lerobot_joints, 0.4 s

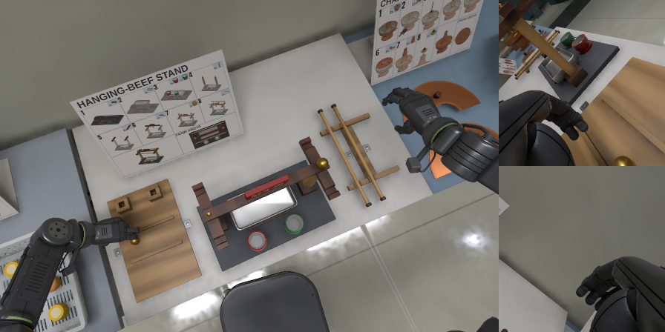R joints 117 86 -121 123 47 -41 53, 521 -339 373, 34 3 -94, 94 8 34, 48, tips 7 9 104, 18 70 105, 3 70 105, -10 69 102, -23 71 91. L joints 57 63 -86 72 126 -61 -102, 450 359 110, 0 0 -100, 1 100 0, 46, tips 10 -10 104, 18 -69 106, 3 -69 105, -8 -34 55, -18 -33 50. Torso joints 843. Base. Camera 295 45 1047, 27 -7 -96, -25 -97 0
{"right_j1.pos": 117.1, "right_j2.pos": 85.8, "right_j3.pos": -121.3, "right_j4.pos": 122.8, "right_j5.pos": 47.5, "right_j6.pos": -40.8, "right_j7.pos": 52.9, "right_grip.pos": 60, "right_thumb_x.pos": 6.9, "right_thumb_y.pos": 9.3, "right_thumb_z.pos": 103.7, "right_index_x.pos": 18.1, "right_index_y.pos": 70.3, "right_index_z.pos": 104.9, "right_middle_x.pos": 3.0, "right_middle_y.pos": 70.4, "right_middle_z.pos": 104.8, "right_ring_x.pos": -10.5, "right_ring_y.pos": 69.4, "right_ring_z.pos": 102.3, "right_little_x.pos": -23.4, "right_little_y.pos": 71.1, "right_little_z.pos": 91.4, "left_j1.pos": 56.6, "left_j2.pos": 63.1, "left_j3.pos": -86.4, "left_j4.pos": 71.8, "left_j5.pos": 125.9, "left_j6.pos": -61.3, "left_j7.pos": -102.1, "left_grip.pos": 57, "left_thumb_x.pos": 9.7, "left_thumb_y.pos": -10.0, "left_thumb_z.pos": 104.1, "left_index_x.pos": 18.1, "left_index_y.pos": -69.1, "left_index_z.pos": 105.5, "left_middle_x.pos": 2.9, "left_middle_y.pos": -68.7, "left_middle_z.pos": 105.0, "left_ring_x.pos": -8.4, "left_ring_y.pos": -34.0, "left_ring_z.pos": 55.3, "left_little_x.pos": -18.0, "left_little_y.pos": -32.8, "left_little_z.pos": 50.0, "t1.pos": 843.3, "forward.pos": 0.0, "left.pos": 0.0, "turn_left.pos": 0.0}

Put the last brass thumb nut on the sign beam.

{"right_j1.pos": 117.1, "right_j2.pos": 85.7, "right_j3.pos": -121.3, "right_j4.pos": 122.7, "right_j5.pos": 47.5, "right_j6.pos": -40.8, "right_j7.pos": 52.9, "right_grip.pos": 60, "right_thumb_x.pos": 6.6, "right_thumb_y.pos": 8.9, "right_thumb_z.pos": 103.8, "right_index_x.pos": 17.8, "right_index_y.pos": 70.7, "right_index_z.pos": 104.9, "right_middle_x.pos": 3.0, "right_middle_y.pos": 70.7, "right_middle_z.pos": 104.4, "right_ring_x.pos": -10.4, "right_ring_y.pos": 69.7, "right_ring_z.pos": 102.3, "right_little_x.pos": -23.4, "right_little_y.pos": 71.1, "right_little_z.pos": 91.4, "left_j1.pos": 53.6, "left_j2.pos": 59.6, "left_j3.pos": -85.9, "left_j4.pos": 66.5, "left_j5.pos": 126.8, "left_j6.pos": -60.3, "left_j7.pos": -105.6, "left_grip.pos": 43, "left_thumb_x.pos": 13.1, "left_thumb_y.pos": -22.3, "left_thumb_z.pos": 103.1, "left_index_x.pos": 19.4, "left_index_y.pos": -64.6, "left_index_z.pos": 104.4, "left_middle_x.pos": 5.3, "left_middle_y.pos": -63.5, "left_middle_z.pos": 104.0, "left_ring_x.pos": -8.4, "left_ring_y.pos": -34.0, "left_ring_z.pos": 54.3, "left_little_x.pos": -18.0, "left_little_y.pos": -32.8, "left_little_z.pos": 49.0, "t1.pos": 843.3, "forward.pos": 0.2, "left.pos": -0.1, "turn_left.pos": 0.0}
